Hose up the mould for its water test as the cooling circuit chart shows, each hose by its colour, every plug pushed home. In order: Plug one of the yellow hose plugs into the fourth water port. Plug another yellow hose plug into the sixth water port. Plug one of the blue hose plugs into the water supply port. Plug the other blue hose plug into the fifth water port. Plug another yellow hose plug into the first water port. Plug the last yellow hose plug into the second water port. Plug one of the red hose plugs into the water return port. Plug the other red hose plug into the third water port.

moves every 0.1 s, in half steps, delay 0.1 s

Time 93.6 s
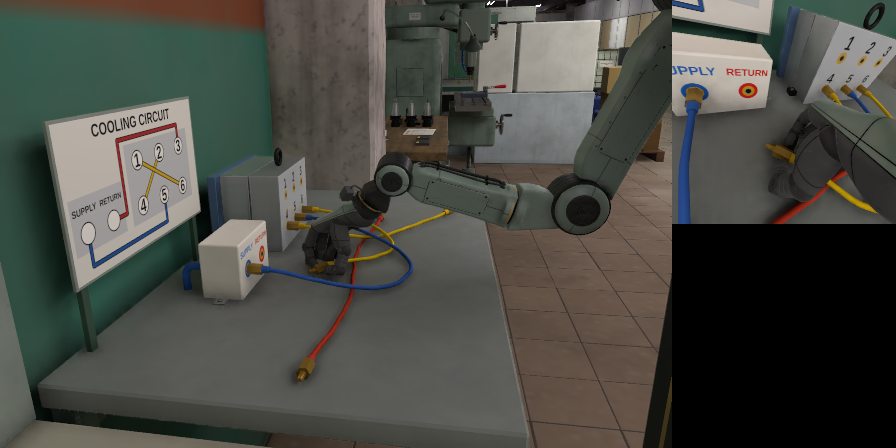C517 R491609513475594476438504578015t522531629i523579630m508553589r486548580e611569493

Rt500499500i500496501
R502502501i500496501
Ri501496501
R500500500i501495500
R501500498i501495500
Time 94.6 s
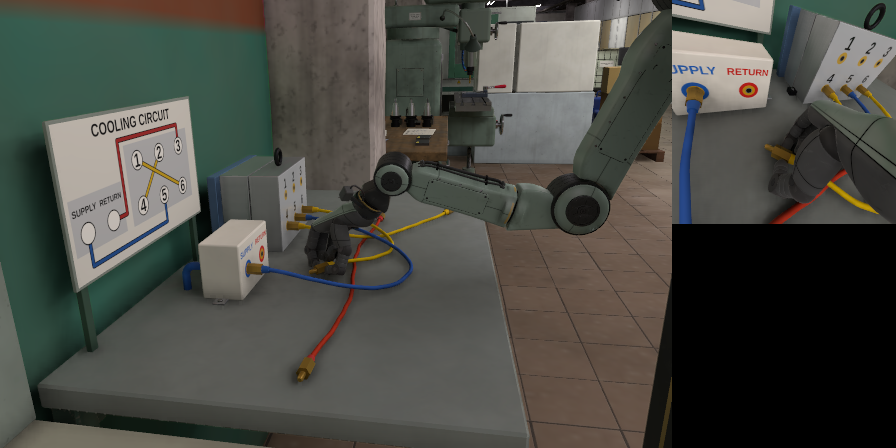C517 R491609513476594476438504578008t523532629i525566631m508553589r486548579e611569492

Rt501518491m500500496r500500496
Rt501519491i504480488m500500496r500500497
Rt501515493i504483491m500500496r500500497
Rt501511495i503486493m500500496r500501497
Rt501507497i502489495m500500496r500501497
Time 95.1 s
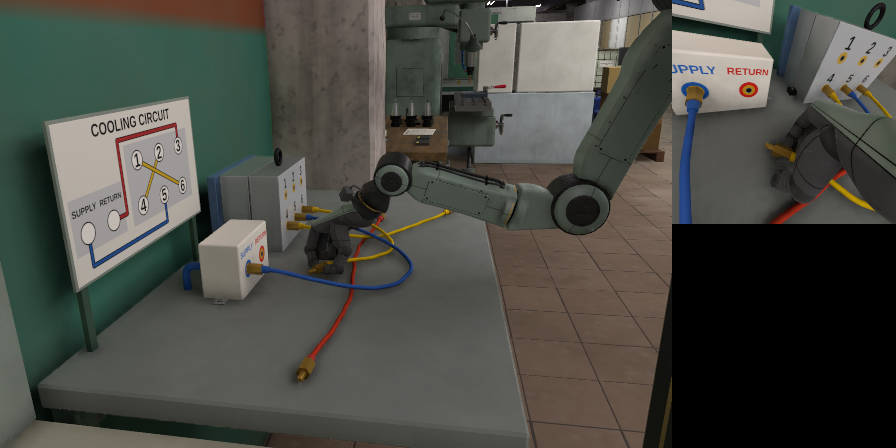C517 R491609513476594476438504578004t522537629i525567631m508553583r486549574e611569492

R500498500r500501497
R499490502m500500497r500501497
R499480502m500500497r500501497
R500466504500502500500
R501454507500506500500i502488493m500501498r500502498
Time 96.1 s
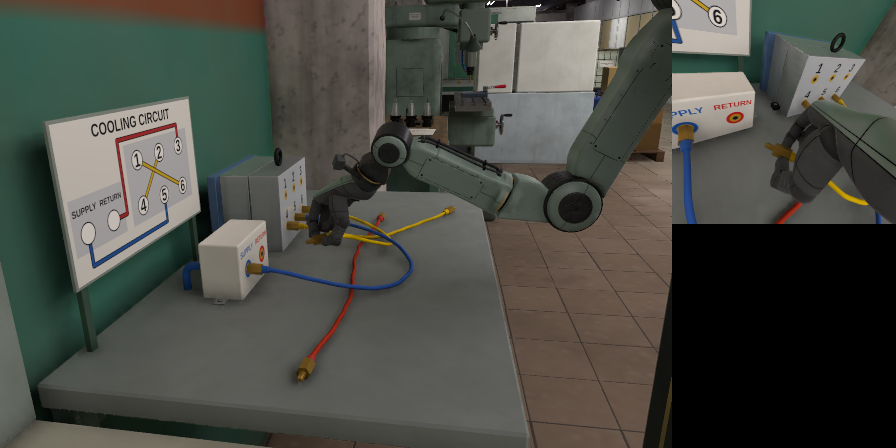C517 R491593517471594482453503588005t522536629i526567632m508554576r486552567e606567492

R506460553503536499500t503518491i503480487
R505466559503536499500t503519490i504479486
R506472561503536497500
R504476563503536497500i505479486
R501480564503534499500
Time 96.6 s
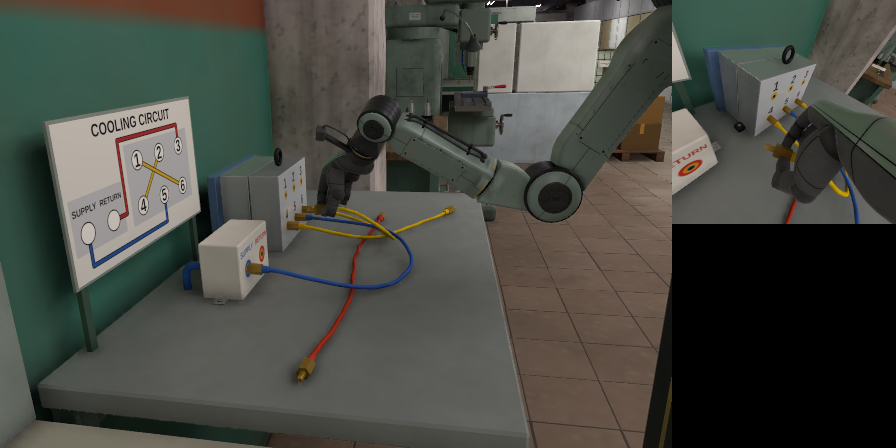C517 R492582532468594494486502599005t521537629i525567631m508554576r486552567e597563494

R496484559501532498500
R490488554501530498500
R478492551503526499500
R470500546503518499500
R466506533501510498500
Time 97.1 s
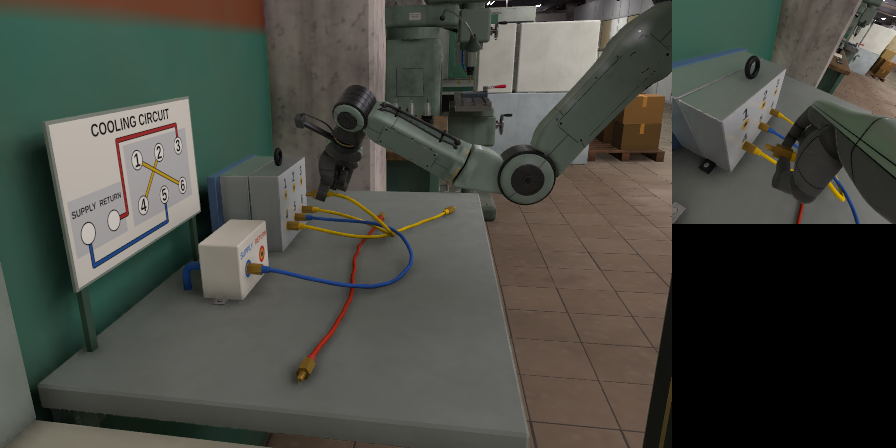C517 R490578548468595504516501599005t521537629i524567631m508554576r486552567e587555499

R468510519
R475506509
R483504504
R491502501
hold
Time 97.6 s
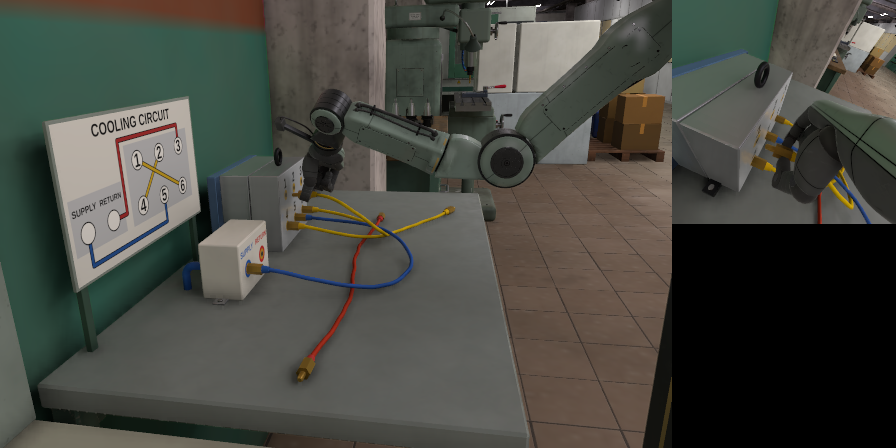C517 R482580554469595506520501598005t521537629i524567631m508554576r486552567e579548502

Rt504516492i504481488
R500500500t504512494i503485491m500500499
Rt503507496i502489493m500501498r500500499
Rm500500499
hold
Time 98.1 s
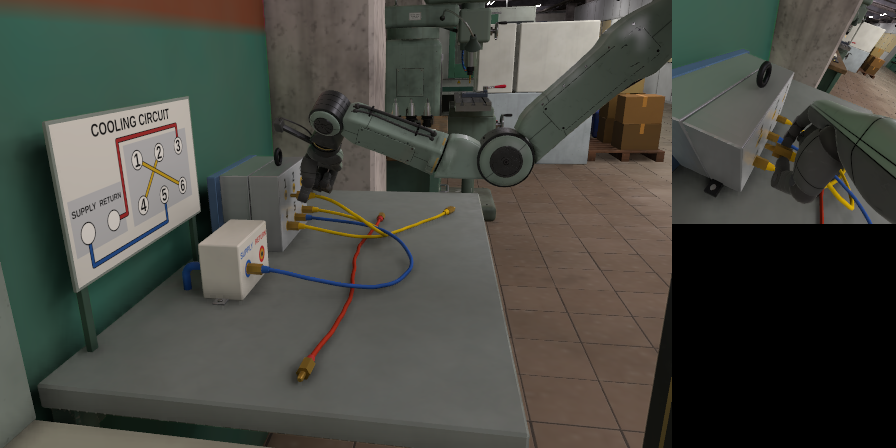C517 R482581554469595506520500598005t522537629i525567632m508554575r486552567e579548502

Rt501507497m500500501r500500501
R499498502
R496496505500500496500
R491494507
R489496504499500497500t501508496i503487493
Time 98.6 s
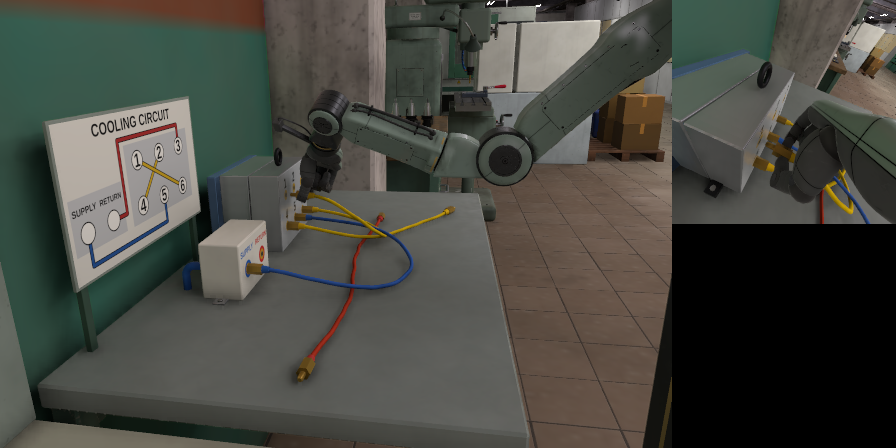C517 R481580554470595506520500598006t523536629i524568631m508555575r486552567e578547502

R490500502i502488493
R490498502t501509495i503486492
R490498502t501512495i503484491
R490500502t501514493i503483489
R488498502t502516492i503481488
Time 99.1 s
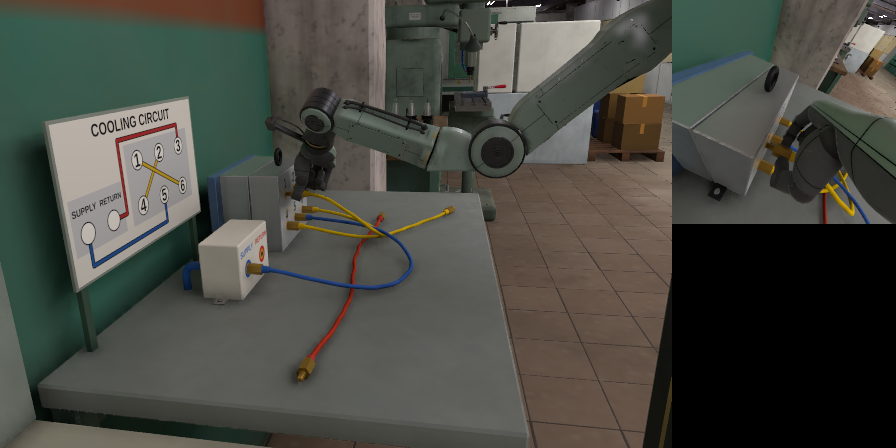C517 R478580555471596505520500598006t523536629i526567631m508555575r486552567e575544503

R490498502t503518491i505480487
R488496502500500500500t503518491i504479486
R485496500
R483498499
R482496497
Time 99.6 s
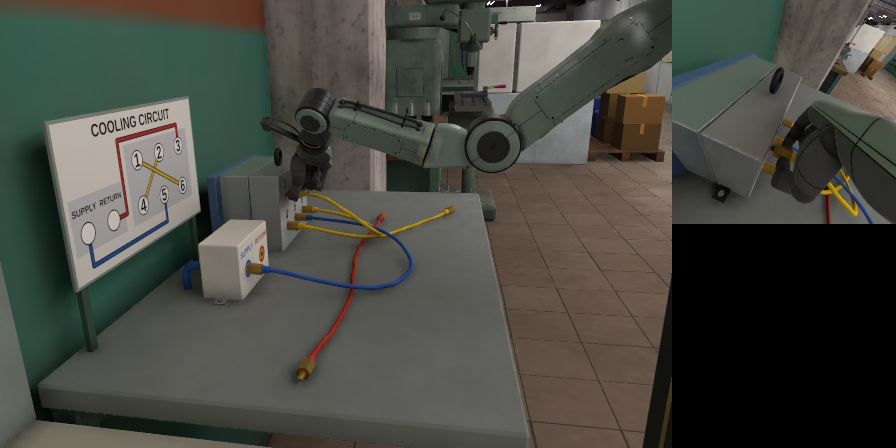C517 R476580555472596506520500598005t521537629i525567631m508555575r486552567e573541503

R476496496
R469496496
R466496494t504518490i504479487
R465494489
R467492490
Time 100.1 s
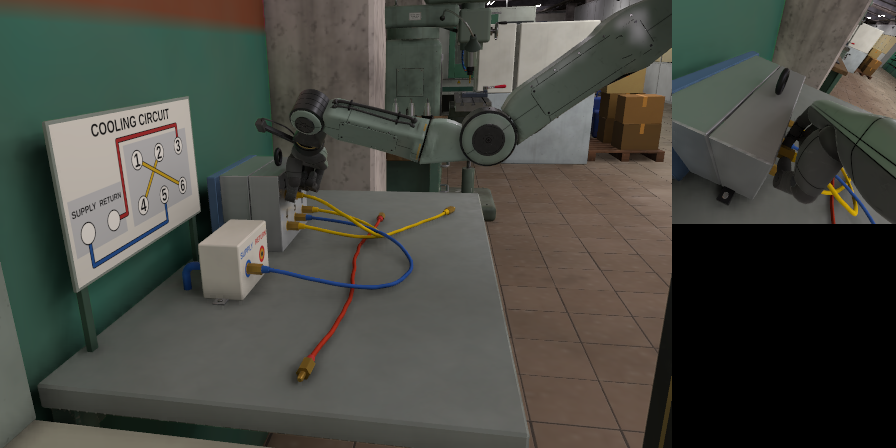C517 R474581556472596506521501598005t520538628i525568631m508555575r486552567e570538503

R483494493
R496494494
R498494495
hold
R496494494
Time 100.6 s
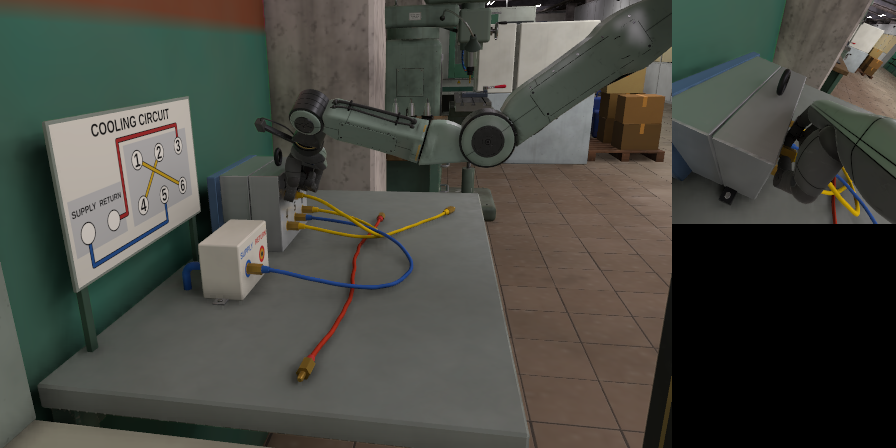C517 R473581556471596506521501598004t520539627i525569632m508555575r486552567e571539503

hold
R496494494t503512495i503484491
R499496497t501504499i501495498
R503498499t500499500i501500500
R504498500i501500500
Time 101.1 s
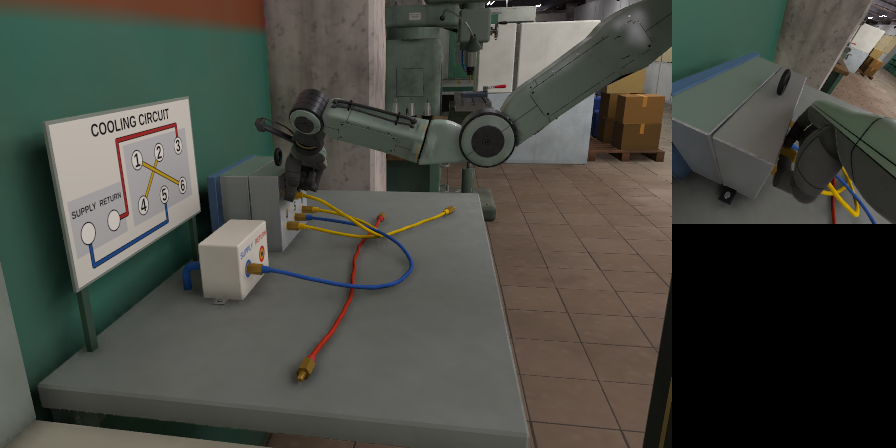C517 R473580556472596505521501598004t520538628i524569632m508555575r486552567e571539503

R504498500t500499499i500500499
R505494498t500499499i500500499
R509488499t500497500i500502499
R512480498t501492501i499508498m500499505r500498504
R515470496t501490501i498514497m500498509r500497507
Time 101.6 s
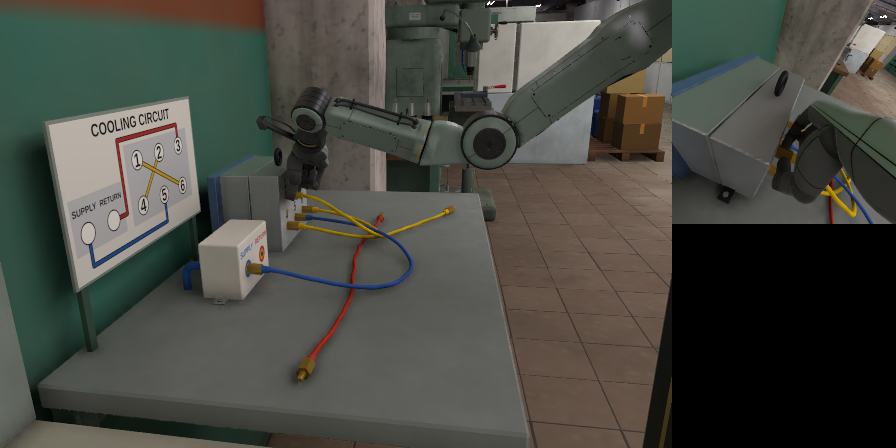C517 R475579555471596505520500598009t520536628i525572633m508555575r486552567e572540503

R523460497t501490501i498513498m500498510r500497508
R534454502501498498500t500491503i498510499m500499508r500498508
R549452512499492491500t500495501i499504500m500500505
R561458524498486484500t501499499m500500504r500500504
R566478535496482479500t501502498
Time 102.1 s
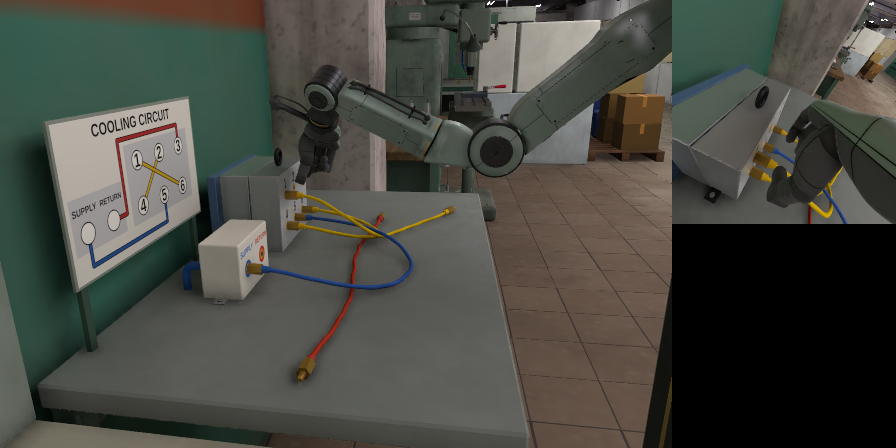C517 R483568556473596505517500598029t521522630i522588630m508552587r486548578e576544504

R564500543498478475500t501503499
R563510547498476473500
R564514545498476473500
R562516542500476474500
R563518540503476473500
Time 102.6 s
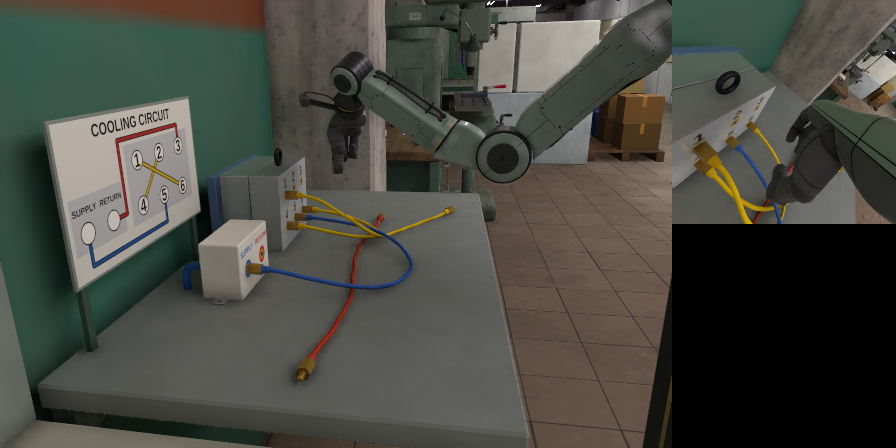C517 R502567567496600500496500600026t522524629i522588630m508552590r486549580e582549511

R563520540505476474500
R561520541507474475500
R561522539507474475500
R561522539508476475500
R561522539510476476500
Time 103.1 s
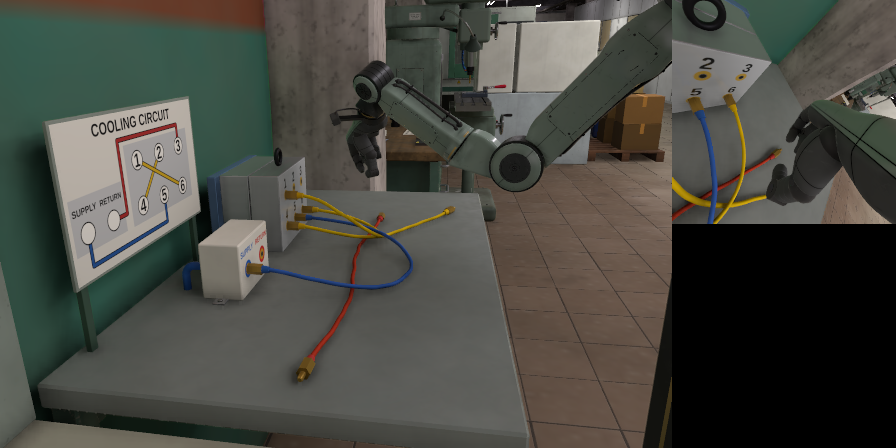C517 R521573578520598506472500596026t522525629i522588630m508552590r486549580e591555514

R562522538510476476500
R562524538510476476500
R562524538512476477500
R564524538514476478500
R565522537515476480500
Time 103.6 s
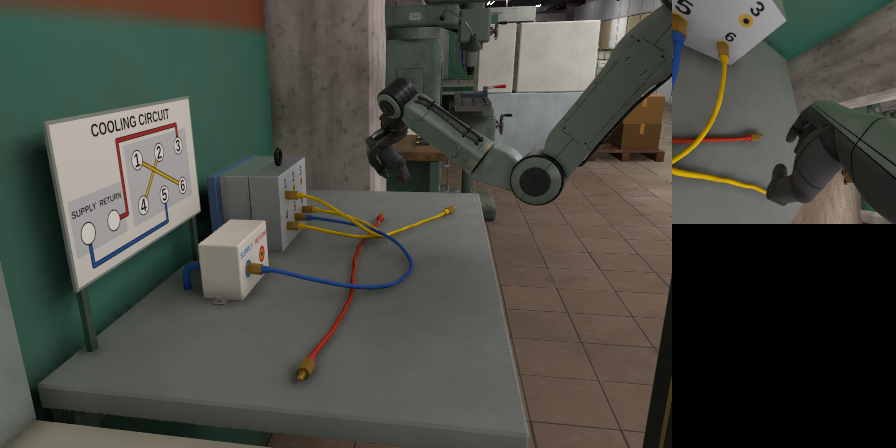C517 R539579590538590522450500587026t522525629i522588630m508552590r486549580e603562514

R565524537515476480500
R565524537516476478500
R565524537518476479500
R565524537519476482500
R564524534518478484500
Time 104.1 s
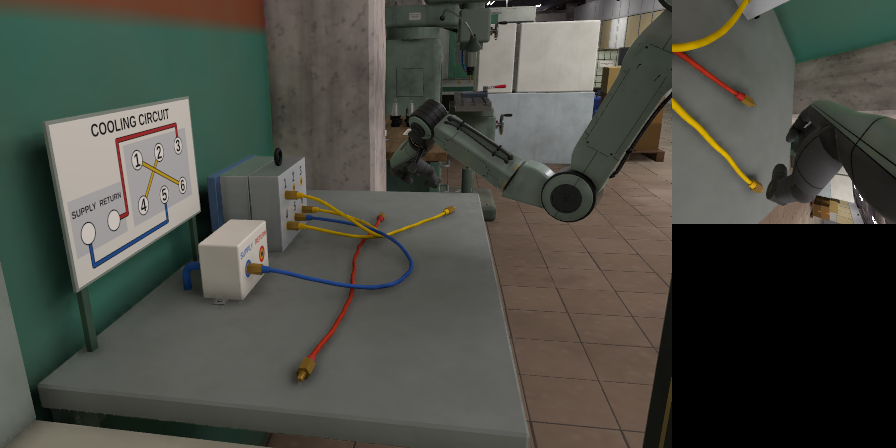C517 R556584600547578542433500574026t522525629i522588630m508552590r486549580e618570509

R560524532516480487500
R556526533513484490500
R550528530509490493500
R536532522506494496500
R522532514
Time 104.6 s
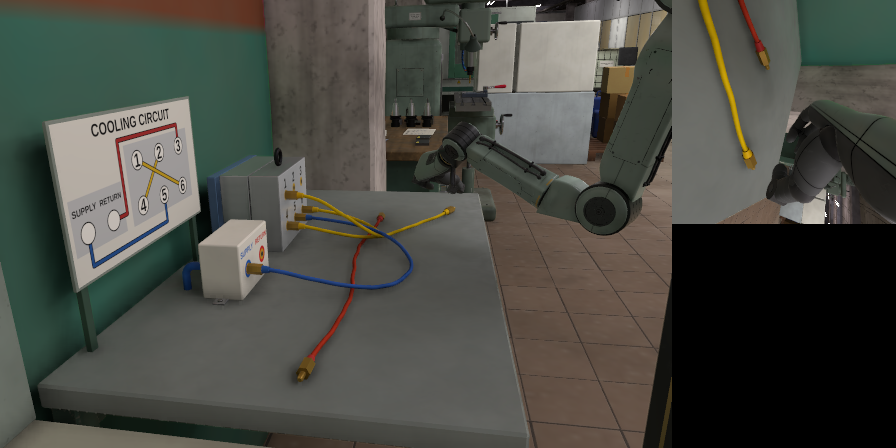C517 R574591611546564562420500560026t522525629i522588630m508552590r486549580e632574502

R511526505
R504518502
R500510500
hold
hold
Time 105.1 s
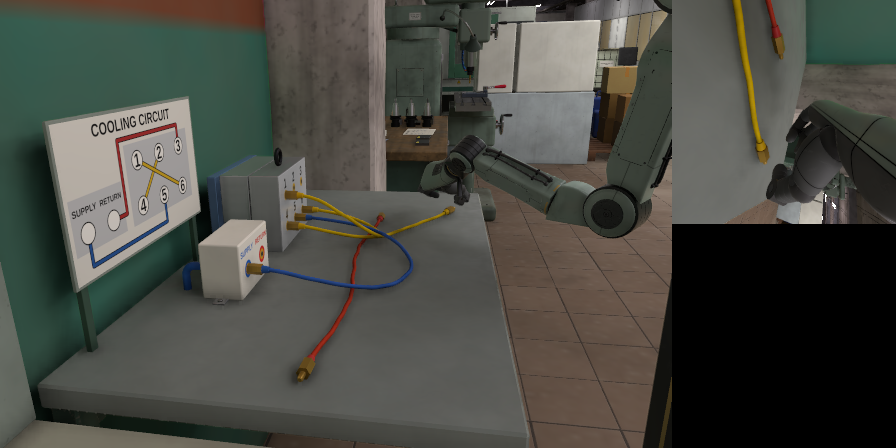C517 R577597613546563563419500559026t522525629i522588630m508552590r486549580e635575501

R500504500
R501522498498506499500t500504500i500497500
R503540497495510496500t500505500i500495500
R503542499495508496500t500505500
R500536500t500503500i500495501
